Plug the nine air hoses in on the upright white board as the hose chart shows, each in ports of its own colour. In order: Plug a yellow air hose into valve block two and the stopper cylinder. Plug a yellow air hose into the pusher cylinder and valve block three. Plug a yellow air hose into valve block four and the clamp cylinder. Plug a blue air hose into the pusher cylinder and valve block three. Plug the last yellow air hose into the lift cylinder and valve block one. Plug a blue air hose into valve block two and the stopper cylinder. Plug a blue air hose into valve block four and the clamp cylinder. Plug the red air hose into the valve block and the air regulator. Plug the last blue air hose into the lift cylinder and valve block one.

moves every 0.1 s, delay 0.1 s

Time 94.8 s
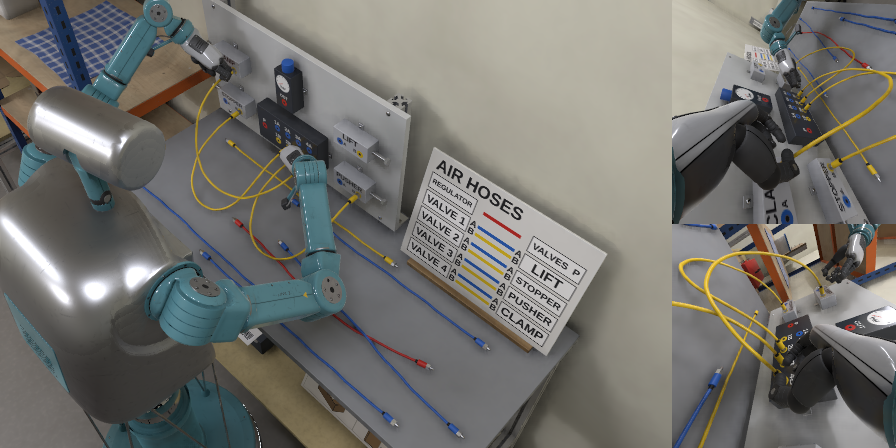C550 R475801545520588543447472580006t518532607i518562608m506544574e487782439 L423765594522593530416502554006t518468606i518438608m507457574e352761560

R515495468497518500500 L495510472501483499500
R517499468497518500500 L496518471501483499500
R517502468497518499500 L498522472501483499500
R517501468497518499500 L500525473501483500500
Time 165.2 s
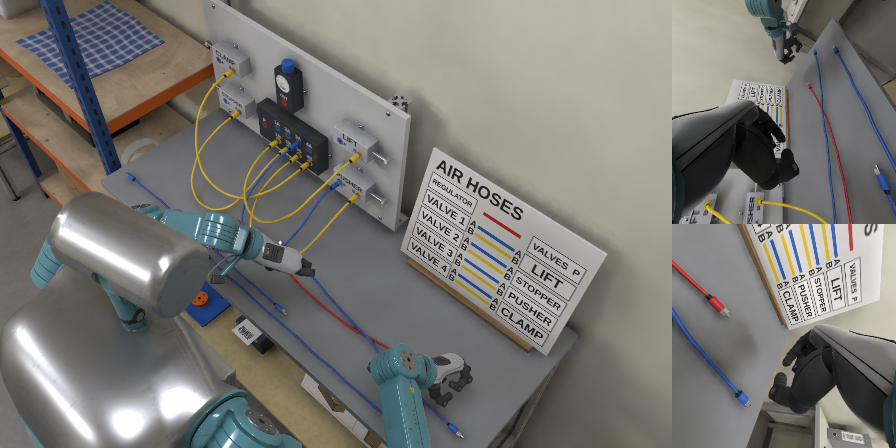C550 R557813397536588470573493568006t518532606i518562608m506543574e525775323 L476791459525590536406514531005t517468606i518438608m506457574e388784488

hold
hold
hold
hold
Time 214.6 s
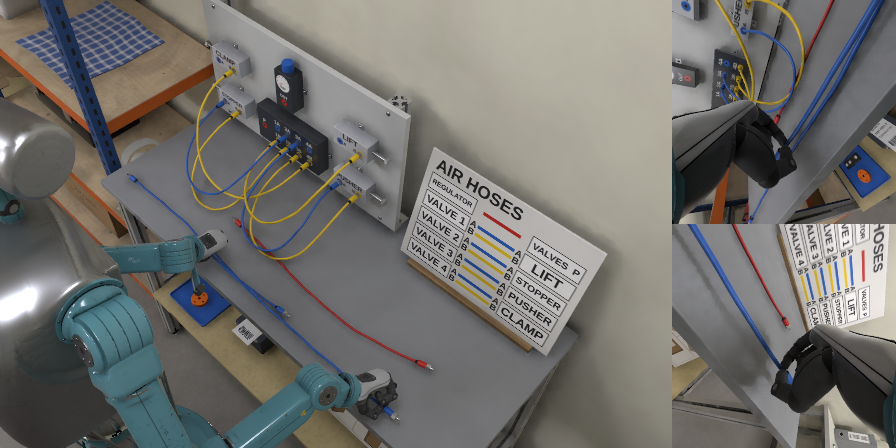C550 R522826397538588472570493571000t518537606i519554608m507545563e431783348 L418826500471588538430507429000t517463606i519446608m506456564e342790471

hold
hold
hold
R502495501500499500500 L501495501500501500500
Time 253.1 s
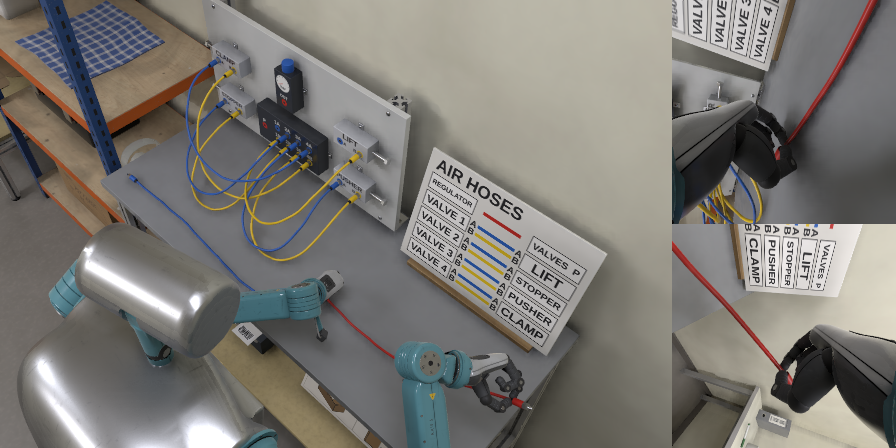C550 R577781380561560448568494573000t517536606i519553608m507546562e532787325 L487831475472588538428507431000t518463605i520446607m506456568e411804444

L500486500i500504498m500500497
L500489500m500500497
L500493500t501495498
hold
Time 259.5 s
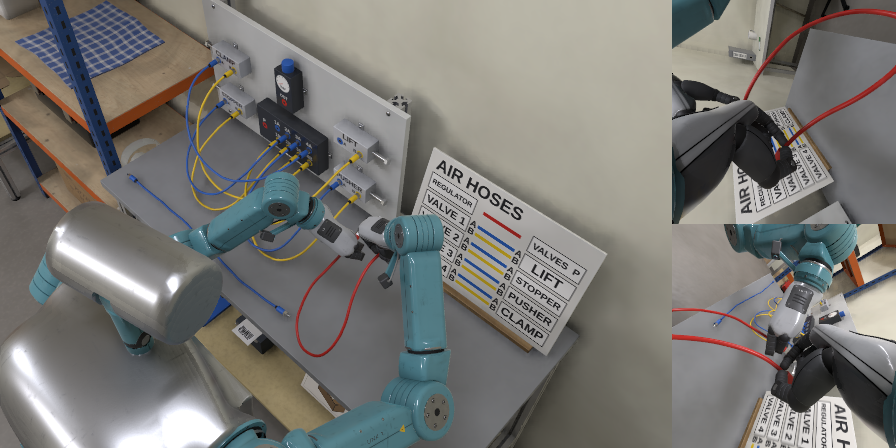C550 R519760448517597518435497576000t517536607i519553609m507546562e529752365 L505771463533581548424493565000t517463606i519447608m507455563e418773458

Lt501492496
Lt501495497i501505497
hold
hold
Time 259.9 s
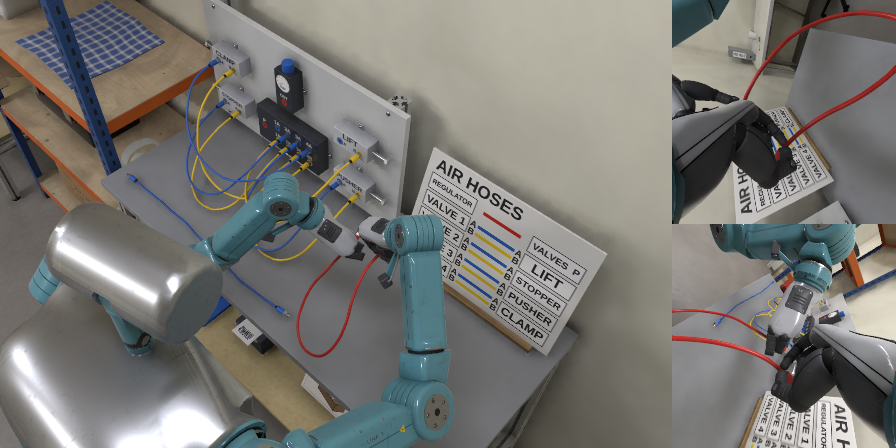C550 R519759448517597518435497576000t517536607i519553609m507546562e529752365 L505771463533581548424492565000t517463606i519447608m507455563e422777450

hold
L500500500
B500501500
B501505500
B503512500
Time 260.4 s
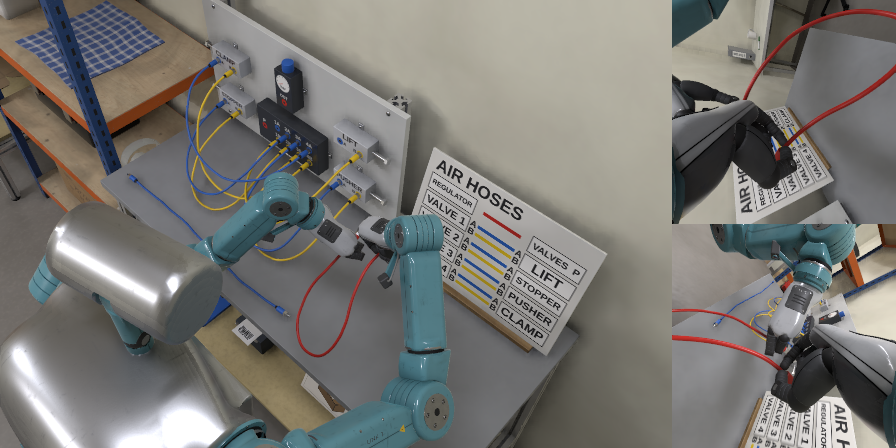C550 R519759448517597518435497576000t517536607i519553609m507546562e529752365 L505771463533581548424492565000t517464606i519447608m507455563e422777451

B505521500
B507529501
B508537501
B509544501
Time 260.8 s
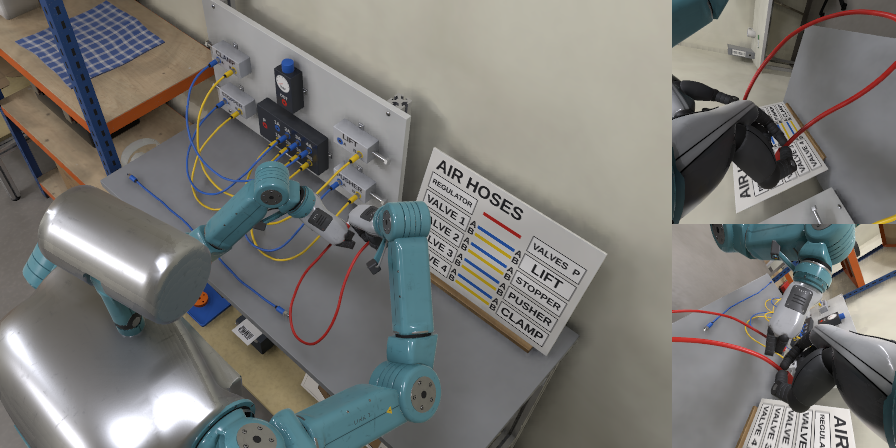C550 R513759458517597518435497576000t517536607i519553609m507546562e524752372 L499771472533581548424492565000t517464606i519447608m507455563e417777458

B511549501
B513554501
B513559501
B514563501
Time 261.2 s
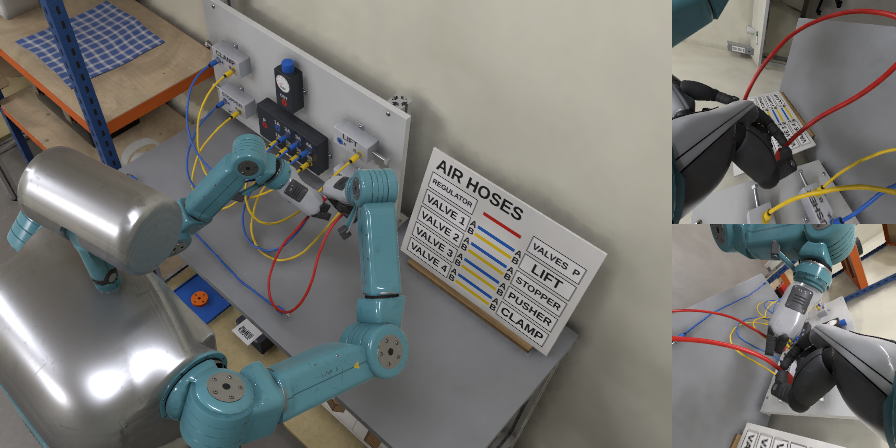C550 R500759478517597518435497576000t517536607i519553609m507546562e512752391 L486771492533581548424492564000t517464606i519447608m507455563e405777477

B514565501
B515566502
B515566502
B514565501
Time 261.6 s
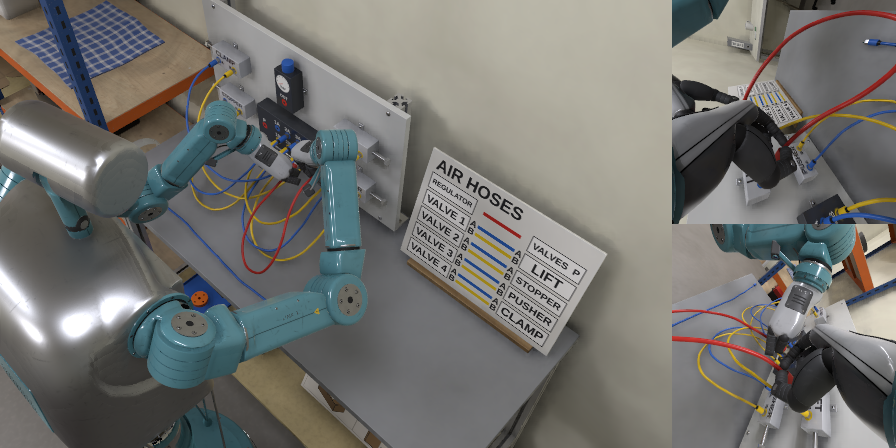C550 R483759504517597518434497575000t517536607i519553609m507546562e496752417 L469771518532581549424492564000t517464606i519447608m507455563e388777502

B514562501
B513559501
B512555501
B511550501
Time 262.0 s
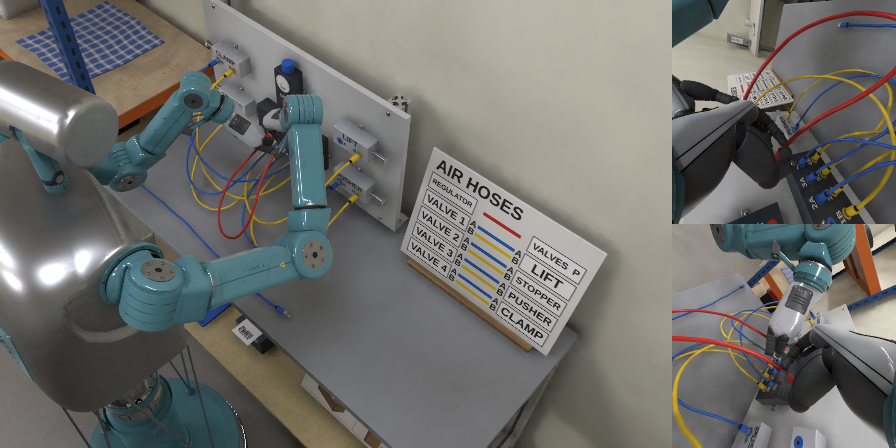C550 R467759528517597518434497575000t517536607i519553609m507546562e480752441 L453771542532581549423492564000t517464606i519447608m507455563e372777526

B510544501
B509537501
B507529501
B505522500
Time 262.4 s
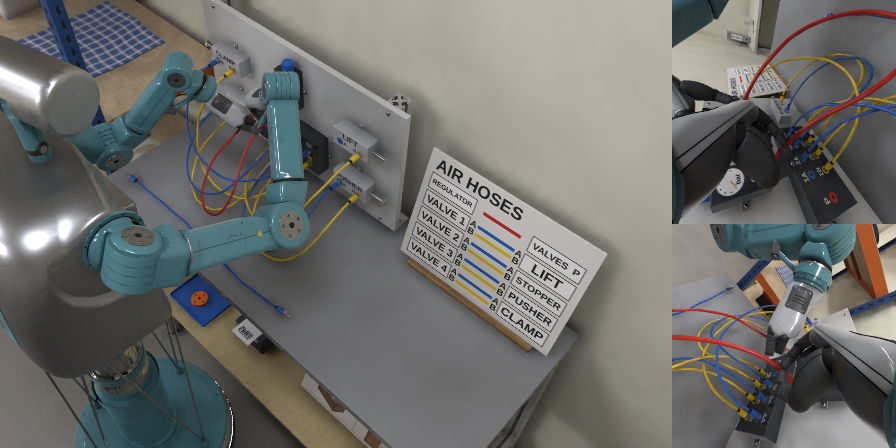C550 R457759544517597518434498575000t517536607i519553609m507546562e469752459 L442771559532581549423492564000t517464606i519447608m507455563e360777543

B503514500
hold
hold
hold
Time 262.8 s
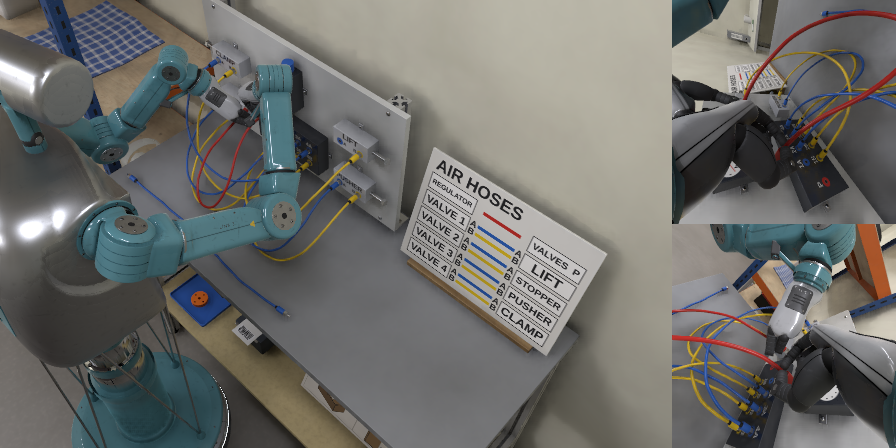C550 R454759549517597518434498575000t518536607i519553609m507546562e465752465 L439771563532581549423492564000t517464606i519447608m507455563e357777549

hold
hold
hold
hold
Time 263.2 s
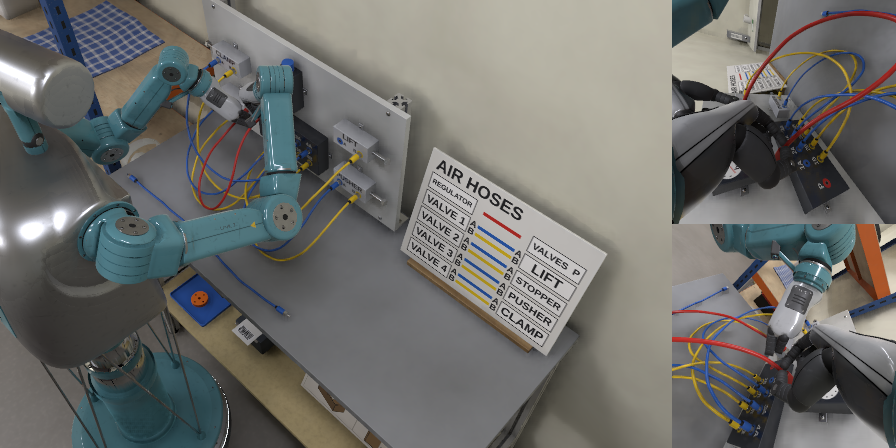C550 R454759548516597518434497575000t517536607i519553609m507546562e465752465 L440771562532581549423492564000t517464606i519447608m507455563e357777549

hold
hold
hold
hold
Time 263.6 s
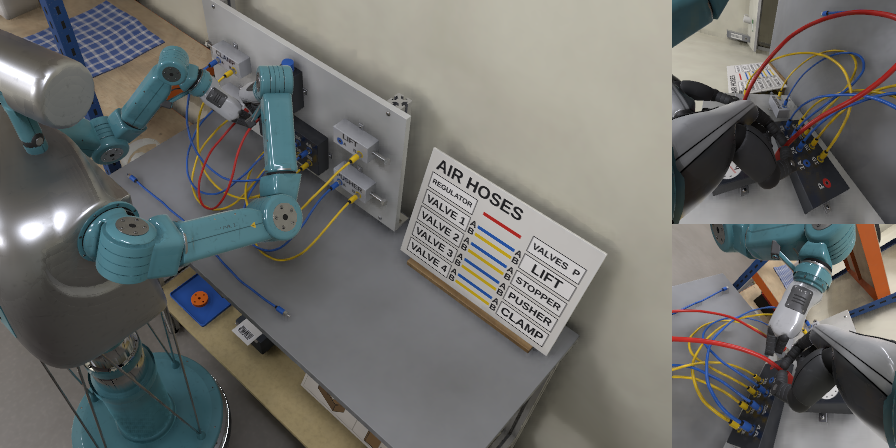C550 R454759548516597518434497575000t517536607i519553609m507546562e465752465 L440771562532581549423492564000t517464606i519447608m507455563e357777549

R500500502 L499505502
R499500505 L498511504e489502506
R497500510 L496520508e480502513
R496499514500501500500 L494527511500501500500e474502516
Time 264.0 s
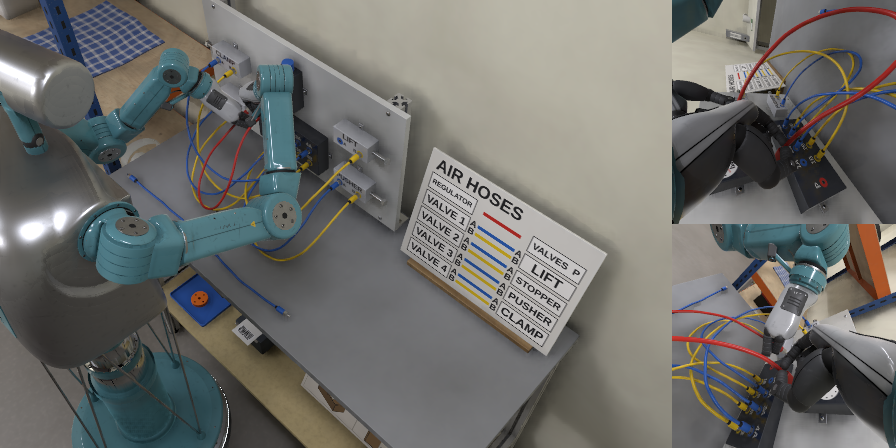C550 R454760550516597518434497575000t517536607i519553609m507546562e465751465 L439774564532581549423492564000t517464606i519447608m507455563e355777550

R497500517 L493533514e474506509
R498502517 L494536515500501500500
R499505516t501506497i501494497 L497535514
R500508514t501507496i501493496 L500530515
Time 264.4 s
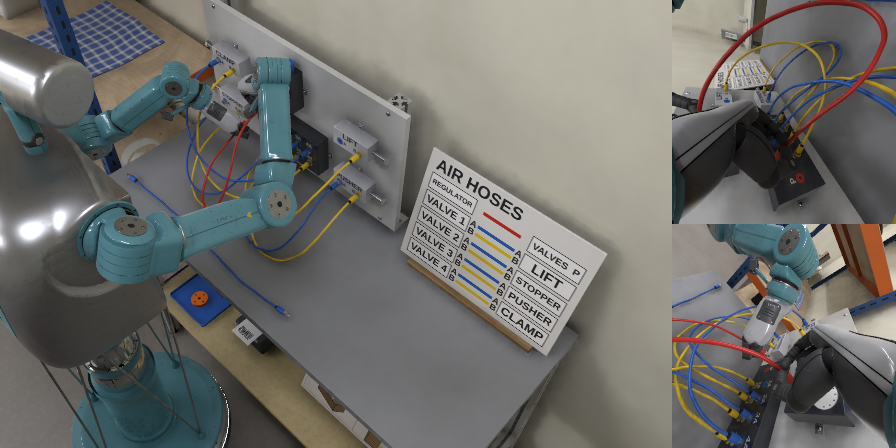C550 R453760556516597517434498576000t517536607i519553609m507546562e462749470 L437789569532581548424492564000t517464606i519447608m507455563e345780554

R502513511t501506497i501494497 L503523514
R505516507500501500500 L505519512
R505516505 L507514510
R504513504 L507511508
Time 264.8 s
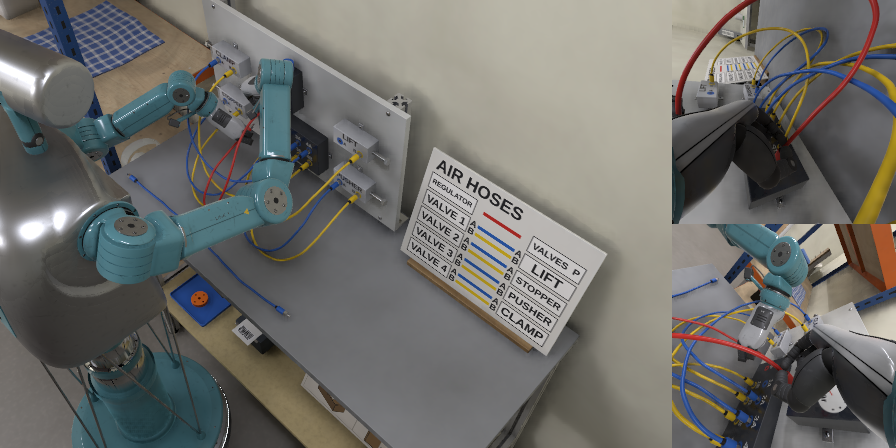C550 R454766561516597517435498576000t517536607i519553609m507546562e460749473 L438798575532581548424492565000t517464606i519447608m507455563e342781553

R503510503 L505508506
R502507502 L503505504
L502502502
hold
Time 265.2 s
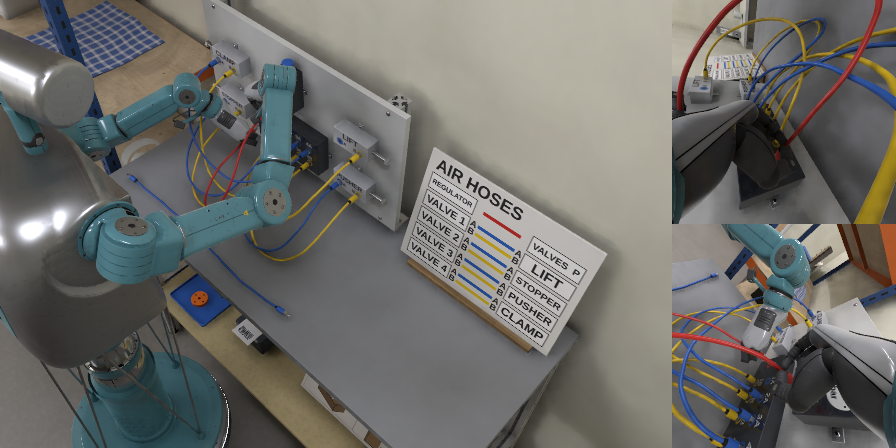C550 R455770562517597517435498576000t517536607i519553609m507546562e459751473 L440801578532581548424492564000t517464606i519447608m507455563e343780553

hold
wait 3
R501500499
hold
hold
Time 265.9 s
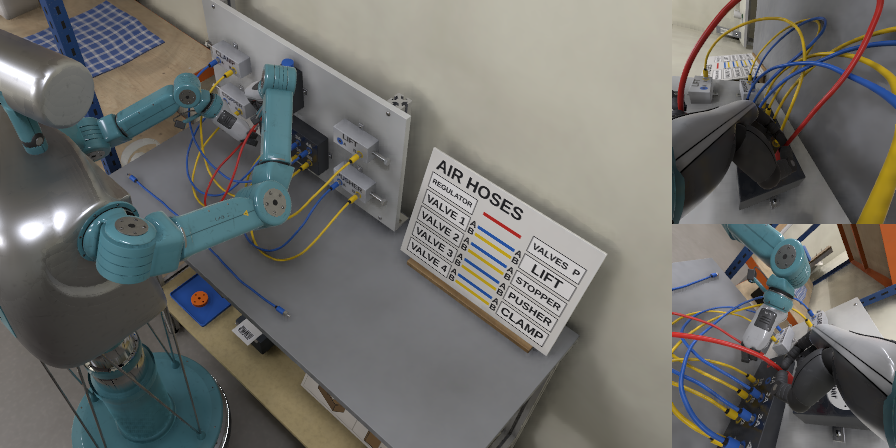C550 R455770562517597517435498576000t517536607i519553609m507546562e459751473 L440801578533581548424492565000t517464606i519447608m507455563e344780553

hold
L501502501
L503504502
L506505503
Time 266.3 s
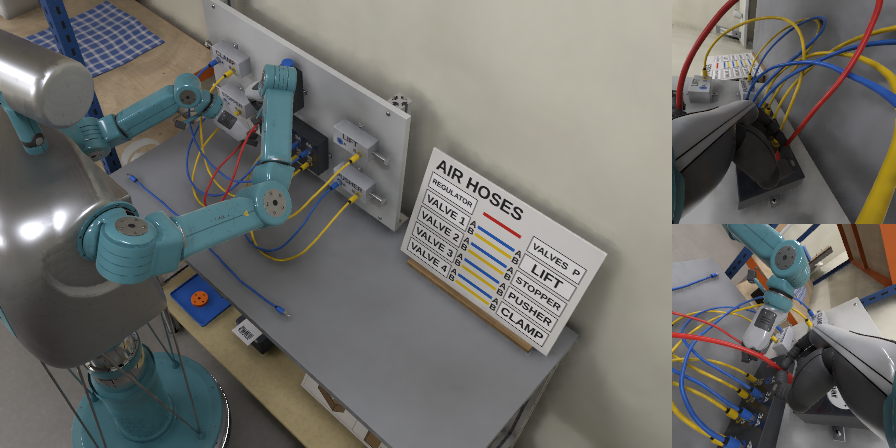C550 R455770562517597517435498576000t517536607i519553609m507546562e459751472 L441802578532581549424492564000t517464606i519447608m507455563e344780553

L507505504
L507504505
L506502505
L504500505
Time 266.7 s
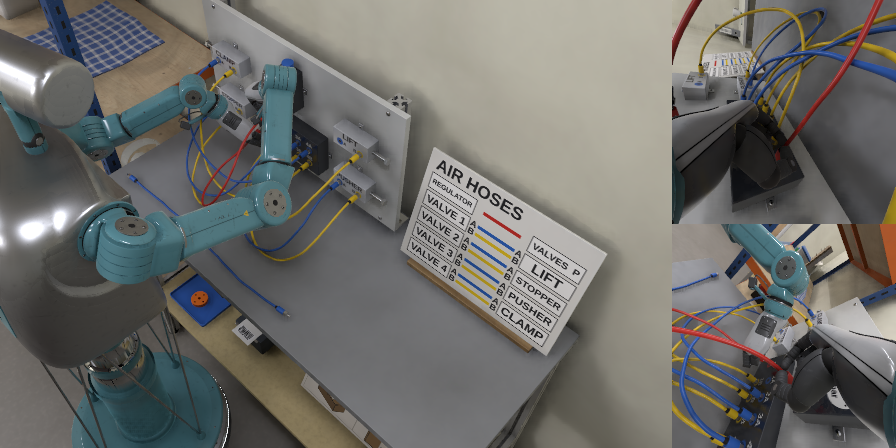C550 R455770562517597517435498576000t517536607i519553609m507546562e459751472 L443804580532581548424492565000t517464606i519447608m507455563e346779553

L503498504
L502495504
L501493505t501494497
L501493507t500493497i501506497
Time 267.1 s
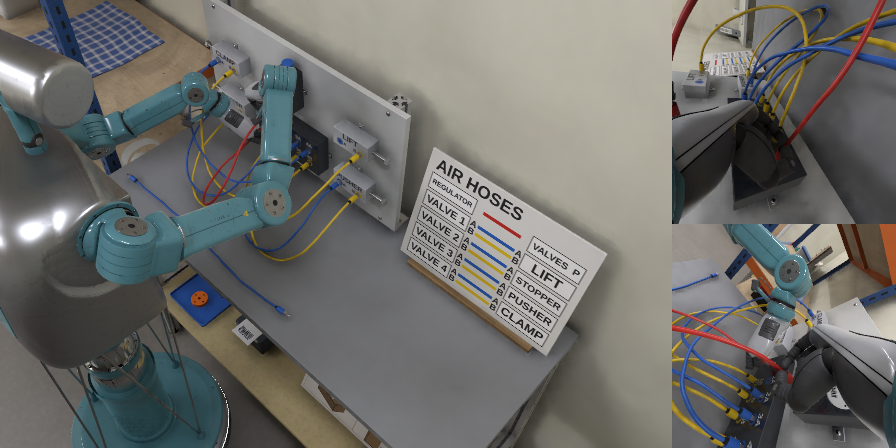C550 R455770562517597517435498576000t517536607i519553609m507546562e459751472 L444803581532581548424492565000t518464606i519447608m507455563e347778554

L503495508t501491496i502507496
L505496509i502509496
L507497510t501490496i502509495
R501500501 L507498509t500489495i500510494
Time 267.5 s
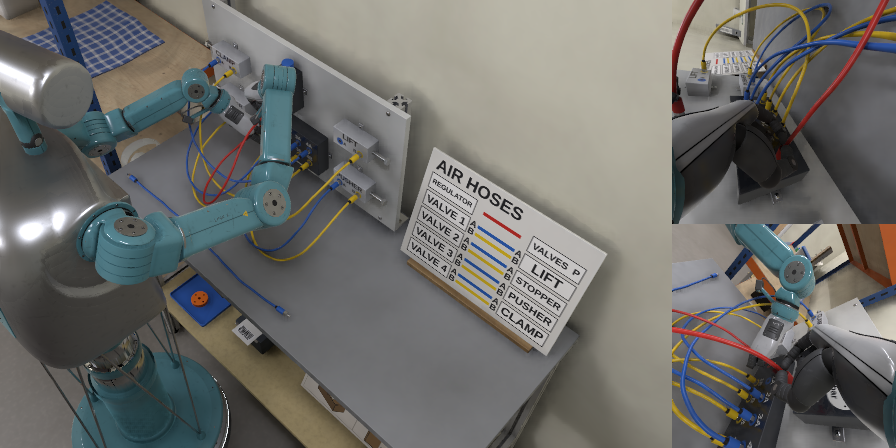C550 R455769561517597517435498576000t517536607i519553609m507546562e459751472 L445802582532582548424492565000t519464606i522447608m507455563e348777555

L506498508i497509495
hold
L503499505
L501499503
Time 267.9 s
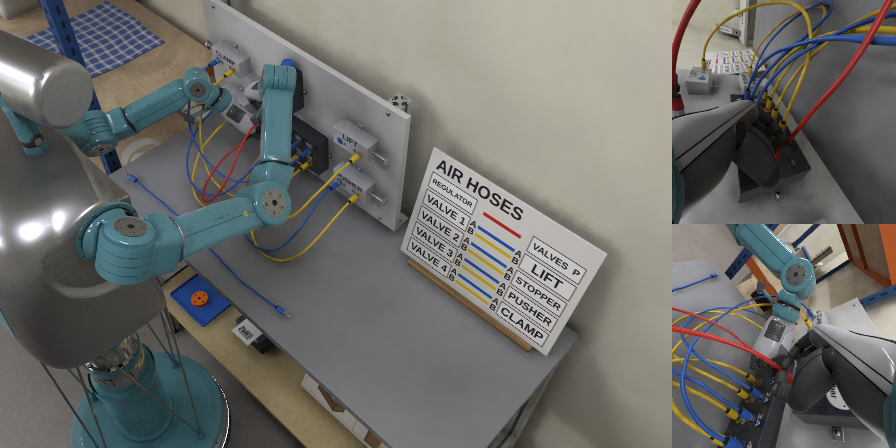C550 R455769561517597517435498576000t517536607i519553609m507546562e459751473 L445802583532582548424492565000t518463606i520447608m507455563e349776555

L499499500
L498499498i501510494
L497499497
Lt501491496i501509495
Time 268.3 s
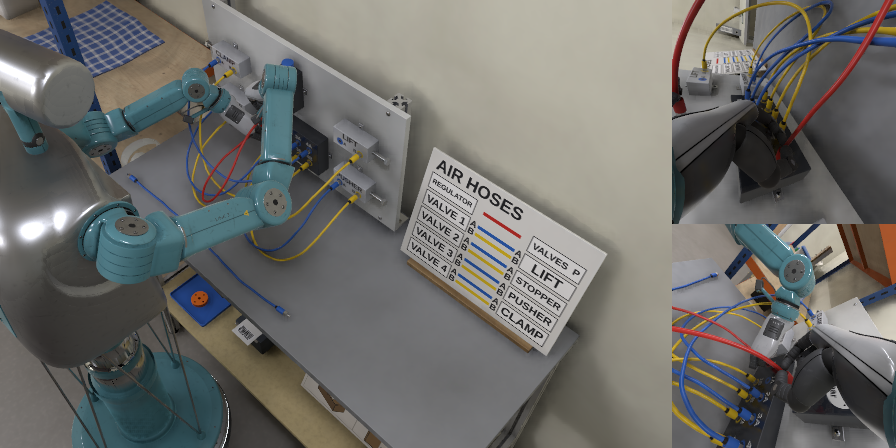C550 R455769562517597517435498576000t517536607i519553609m507546562e459751473 L445801582533581549424492564000t518463606i519447608m507455563e348777555

L498500498t501490495i502510494
Lt501489494
Li502511493
hold
L500500500
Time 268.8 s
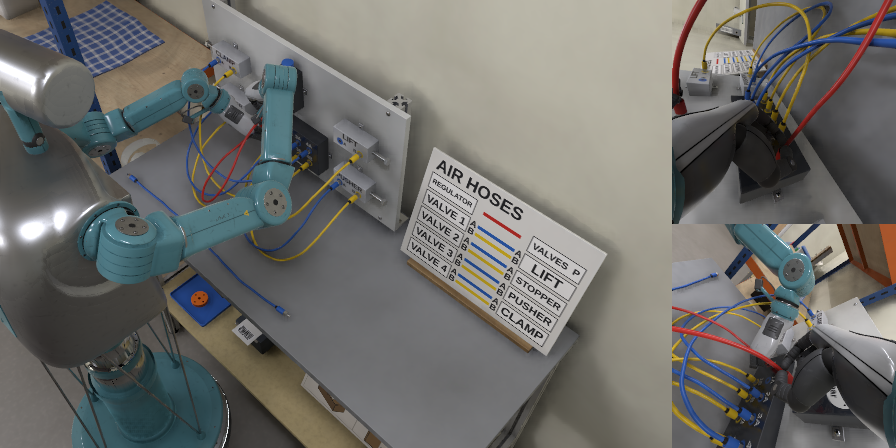C550 R455769562517597517435498576000t517536607i519553609m507546562e459751473 L445801582533581549424492564000t518463607i519447609m507455563e348777555

hold
L499500499
hold
L500500500
hold
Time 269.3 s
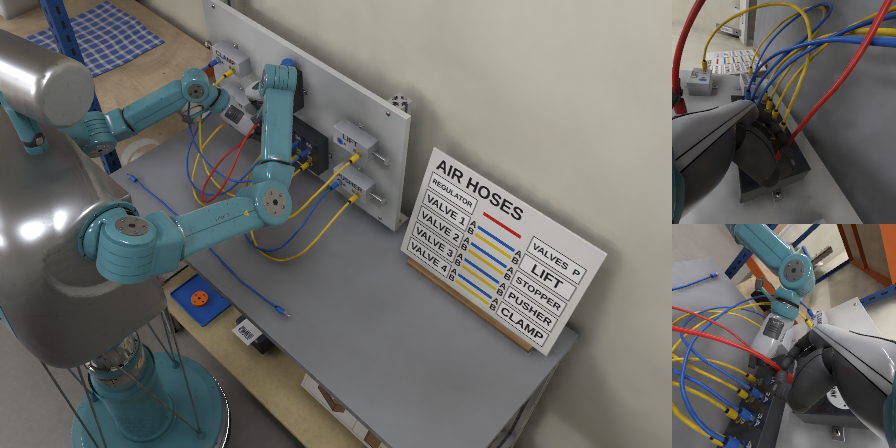C550 R455769562517597517435498576000t517536607i519553609m507546562e459751473 L445801582533581548424492565000t518463607i520447609m507455563e348777555

hold
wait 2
Lt500493496i500506495m500501503
Lt500500499i499498498m500502507
Lt500504500i499492500m500500508
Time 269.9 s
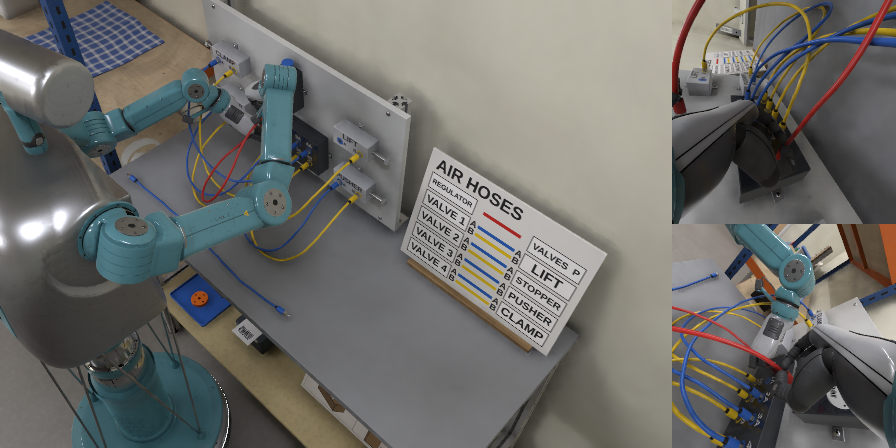C550 R455769562517597517435498576000t517536607i519553609m507546562e459751473 L445802582532581548424492565000t518463607i519446608m507456564e348777555

Lt500505500i499492500m500499507
Lt500505500i498493500m500500505
Lt500503500i499497500
Lt500501500i499500500m500500502
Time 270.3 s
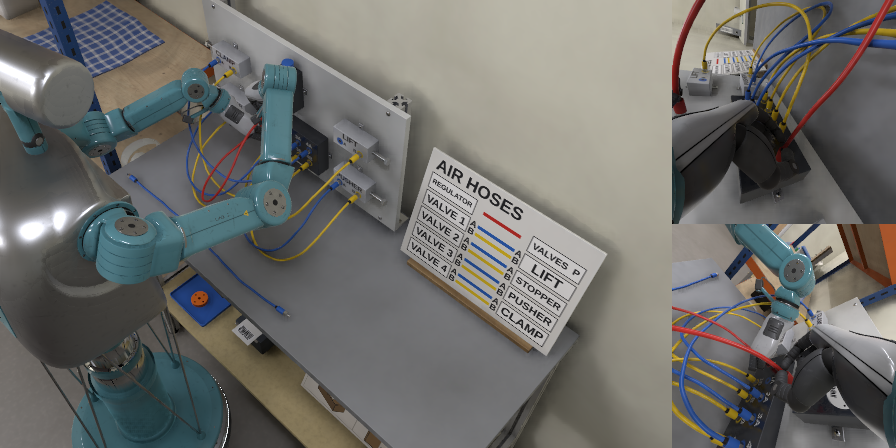C550 R455769562517597517435498576000t517536607i519553609m507546562e459751473 L445801582533581548424492565006t518468606i518438608m507456573e348777555

L499499499i500501500
L497495496
L495491492500500502500
L493486486500501503500
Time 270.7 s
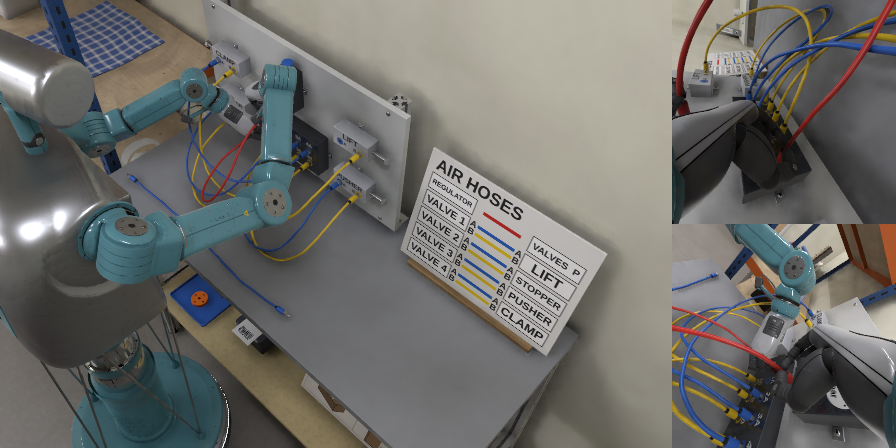C550 R455769562517597517435498576000t517536607i519553609m507546562e459751473 L444800581532581548424492565006t518468606i518438608m507456574e347777555

L492481480500501505500
L492480473499500508500
L492479466499500510500
L493481462499501511500e512488505
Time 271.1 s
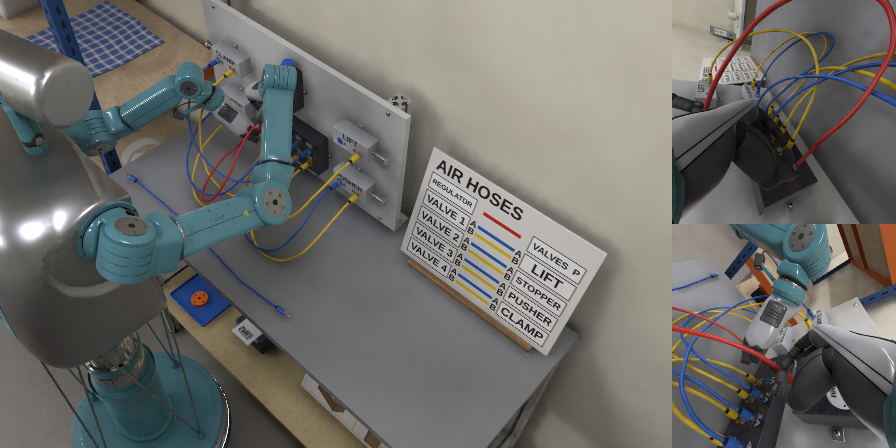C550 R455769562517597517435498576000t517536607i519553609m507546562e459751473 L440792572525584548425485565006t518468606i518438608m507456574e348777555

L493484459499501512500e514482510
L493486460499500513500e516478512
L494486462499500512500e518476510
L495488468499501510500e517478507
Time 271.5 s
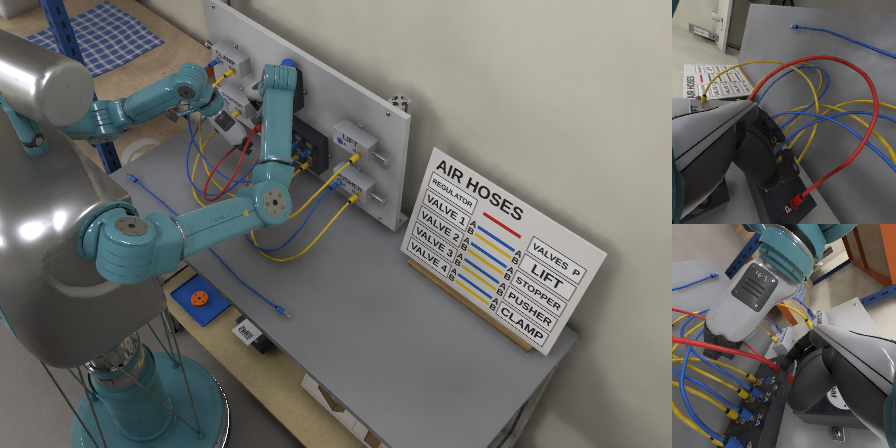C550 R455769562517597517435498576000t517536607i519553609m507546562e459751473 L437786555511587547429473566006t518468606i518438608m507456574e354770558

L496491474499501508500m499500500e514481504
L497494482500500506500e510486503
L498496490500500504500e507490502
L499498495
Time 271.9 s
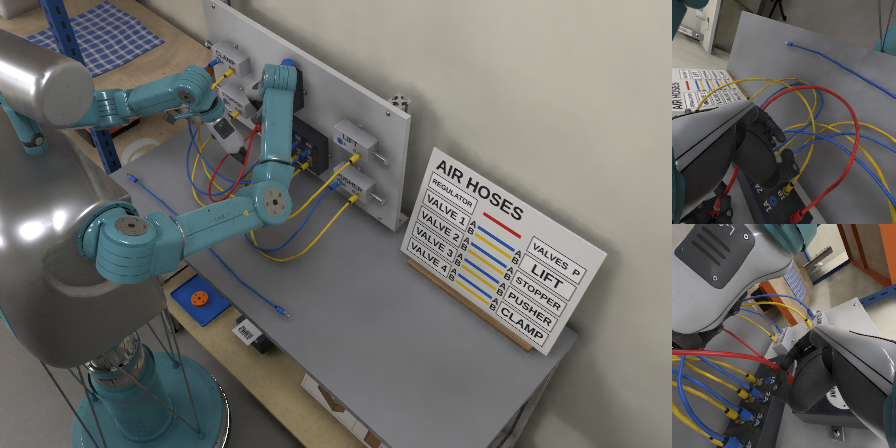C550 R455769562517597517435498576000t517536607i519553609m507546562e459750473 L435782545502588548433466566006t518468606i518438608m506456574e360762561

hold
hold
hold
R501500502
R502500505
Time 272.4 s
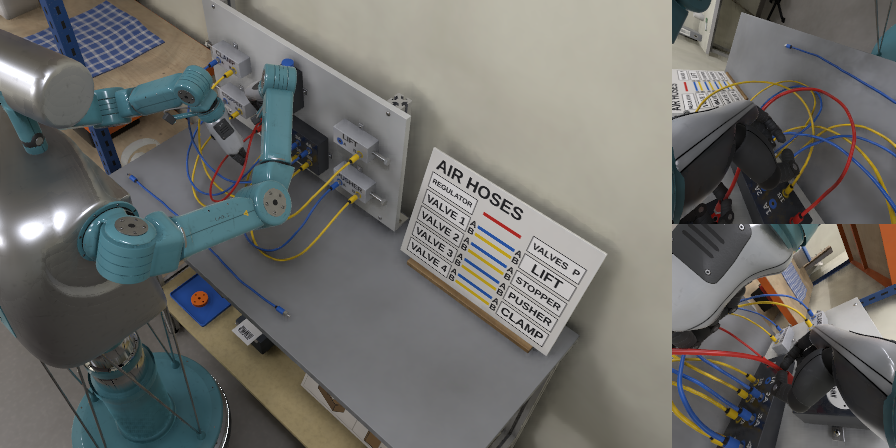C550 R455769562517597517435498576000t517536607i519553609m507546562e459751473 L434782544501588547434465566006t518468606i518438608m506456574e361761561

R503500508
R504500508
R504500507t501507496i501494496
R504499505t501508496i502493496
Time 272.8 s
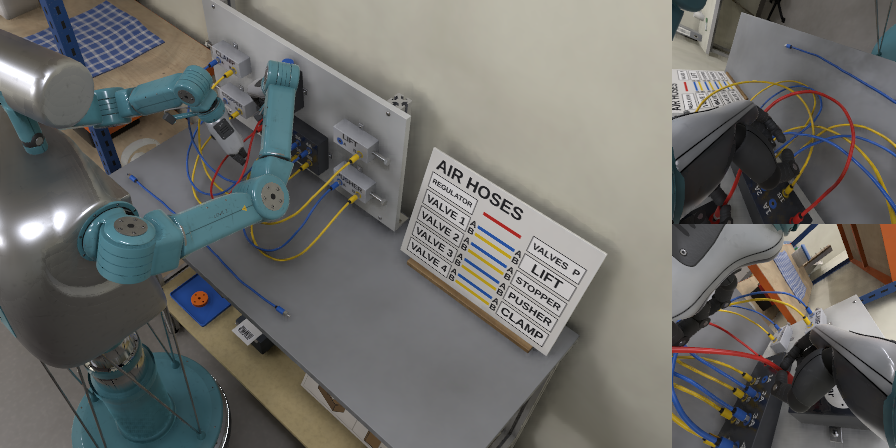C550 R457770565516597517435498576000t517536607i519553609m507546562e458749475 L434782544501588547434465566006t518468606i518438608m506456574e361761561

R505499504t501509495i502492495
R506499503t501506497i501495497
R507499503
R509500504t500507496i499494496
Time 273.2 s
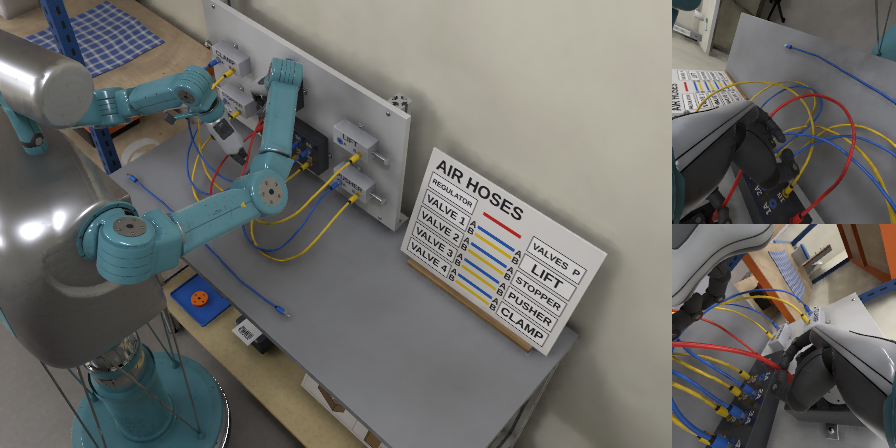C550 R458769566516597517435498576000t518536607i520553608m507546562e458747476 L434782544501588547433465566006t518468606i518438608m506456574e361761561

R510500506t500508496i500493496
R510500506t500509495i501491495
R511500506t501510495
Rt501511495i502490494
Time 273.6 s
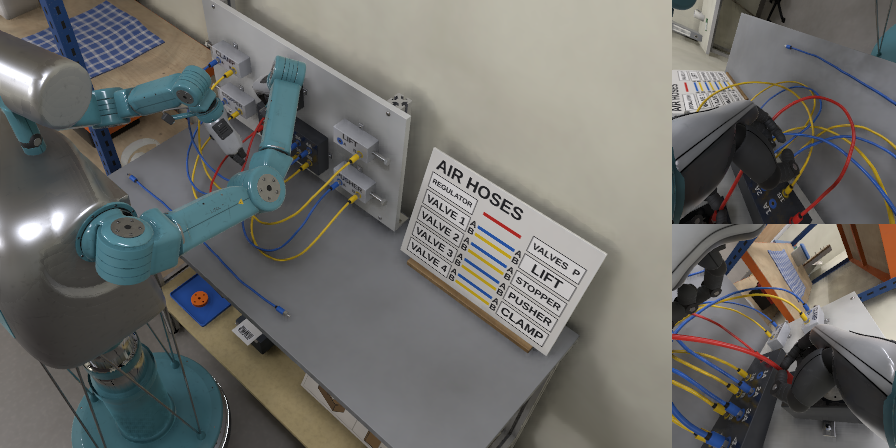C550 R460769567516597517435498576000t518536606i519554608m507546562e457745477 L434782544501588547433466566006t518468606i518438608m506456574e361761561

Rt501512494i502489493
R507499502
R503500500t500511494
R499500498
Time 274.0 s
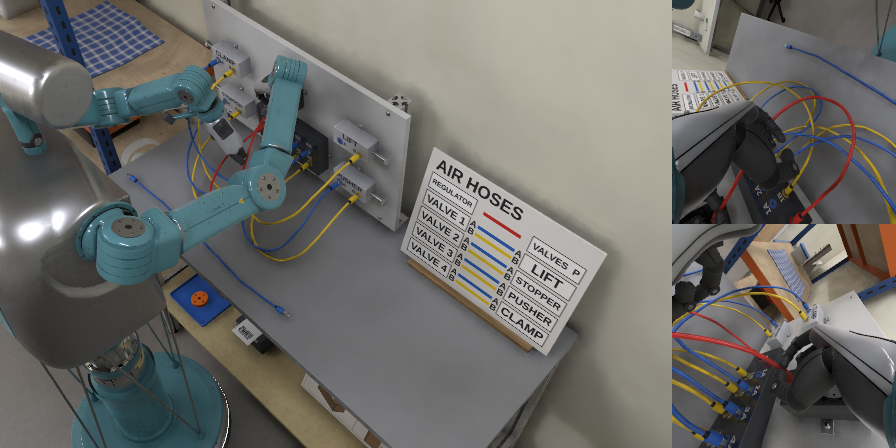C550 R460769568516597517435497576000t519537607i521554608m507546562e457745478 L434782544501588547433465566006t518468606i518438608m506456574e361761561

R497500497
R496500496
Rt500508496i500492496 L500500500
Rt500509495i500491495
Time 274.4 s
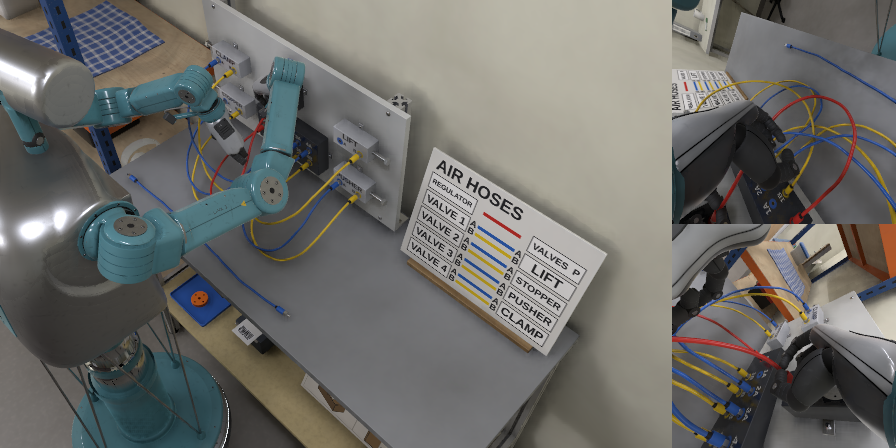C550 R460769567517597518435497576000t519537607i521553608m507546562e458746476 L435782544501588547434466566006t518468606i518438608m506456574e361761561

Rt500507496i499493496m500499501
Rt499506497i497495497m500499502
Rt499505498i497496498m500499504
Rt500505497i500495497m500499504
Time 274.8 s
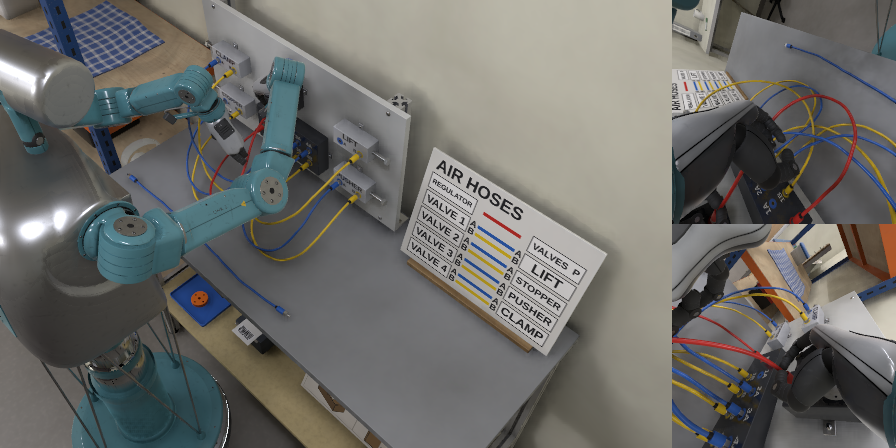C550 R459769567517597517435498576000t517536607i519553609m507545564e458746476 L435782544501588547434465566006t518468606i518438608m506456574e361761561

Rt501506496i501494496
Rt501507496i501493496 Le503509491
Le505518483
Rt501508496i502492496 L500500499e506520478
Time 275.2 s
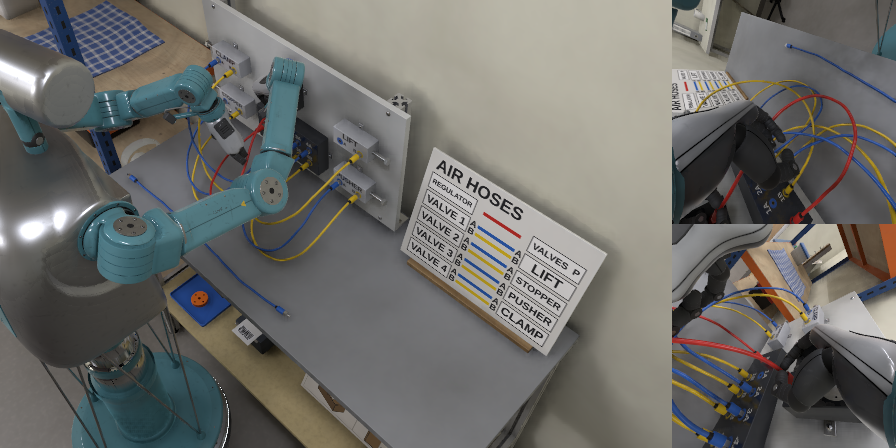C550 R459769567517597517435498576000t517536607i519553609m507544567e458746476 L435782544501588547434466566006t518468606i518438608m506456574e361762559

Rt501509495i502492495m500501499 Le506516480
Ri502491495
Rm500500498
Rt500506497i499494497m500500499
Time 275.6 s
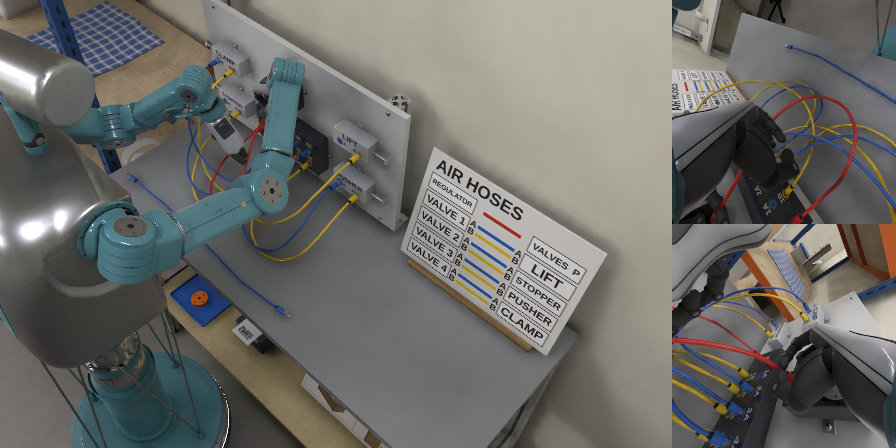C550 R459769567517597517435498576000t518537607i522553609m507545566e458746476 L435782544501588547434466566006t518468606i518438608m506456574e363769552

Rt500505497i498496497m500500501
Rm500500503
Rt501506497i500494497
R500500500t501507496i501494496
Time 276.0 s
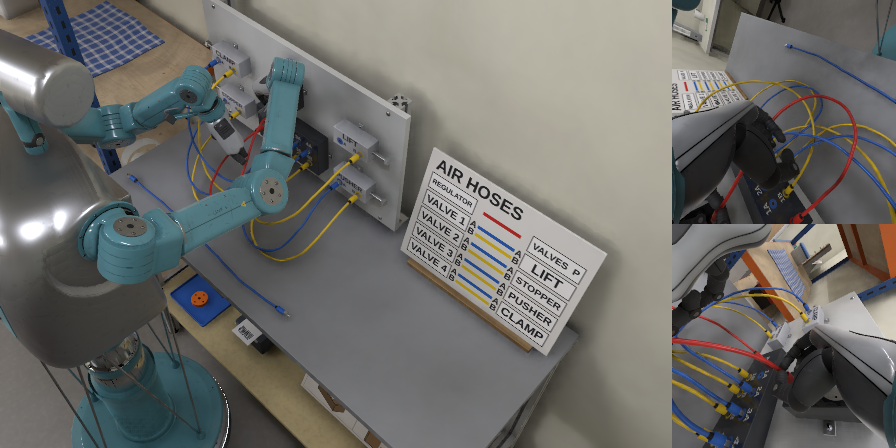C550 R459769566517597517435498576000t517536607i519553609m507544567e458746476 L435782544501588547434466566006t518468606i518438608m506456574e363769552

Ri501493496
Rt501508496m500500499
Ri502492495
Rt502509495m500500498
Rt501507496i501493496m499500500
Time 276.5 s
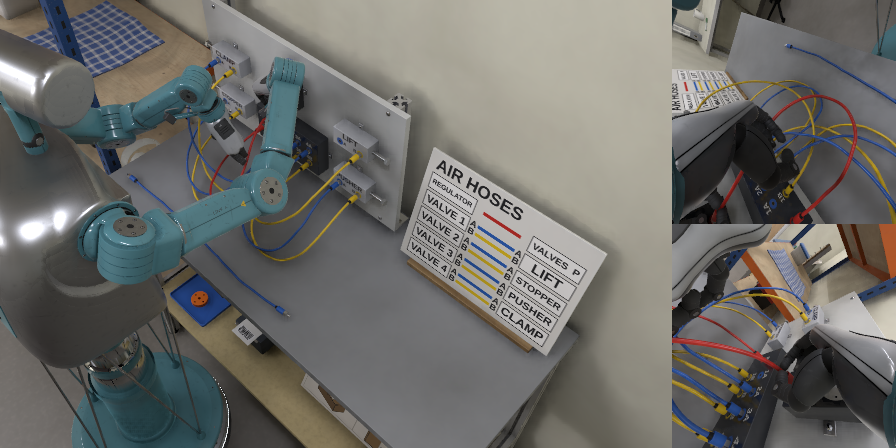C550 R459769567517597517435498576000t517537607i520553609m507544567e458746477 L435782544501588547434465566006t518468606i518438608m506456574e363769552

Rt500502497i499499497m499499503
Rt500497500i498506499m500500506
Rt501496500i499508499m500500507
Rt501495501i499509500
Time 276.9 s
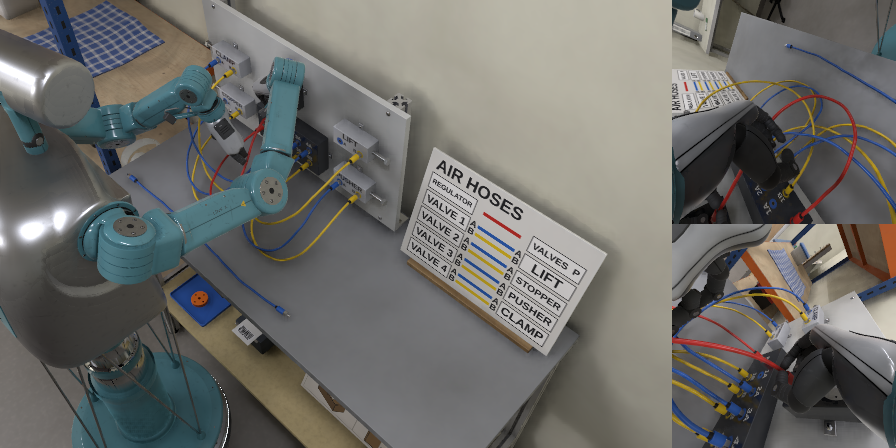C550 R459769567516597517435498576000t517535606i519556607m506543571e458746477 L435782544501588547434465566006t518468606i518438608m506456574e363769552

Rt500497499i499504500m500500502
R500500500t500499499
hold
R499498499500501500500 L497501500500499500500
R498494499500502499500 L493502501500497499500e493502505
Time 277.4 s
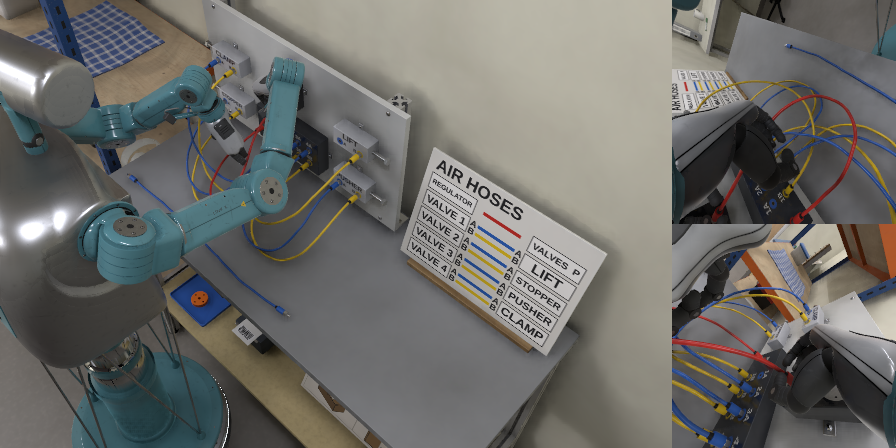C550 R459769566517597517435498576006t518532606i518562607m506544574e458746476 L435782544501588547434465566006t518468606i518438608m506456574e363769552

R498490496500504499500 L487503502501493498500e486503510
R497486493500506499500 L481505504501490497500e479504513
R497486485500509498500 L476509505501486496500e473505515
R497490477501512497500 L473511507502484495500e469509512
